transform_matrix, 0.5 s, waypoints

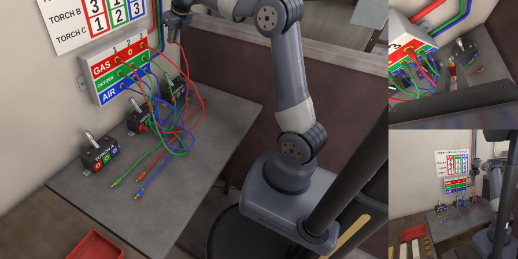R 634 -160 333, 35 -9 -93, -24 -97 1, 15. Base. Camera 88 620 748, 35 -63 -69, -86 -51 3
matrix: 0.906 -0.240 0.348 0.634 -0.222 -0.971 -0.093 -0.160 0.361 0.007 -0.933 0.333; gripper: 0.015
base: 0.000 0.000 0.000

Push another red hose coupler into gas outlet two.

matrix: 0.928 -0.029 0.371 0.673 -0.025 -1.000 -0.015 -0.035 0.372 0.004 -0.928 0.337; gripper: 0.000
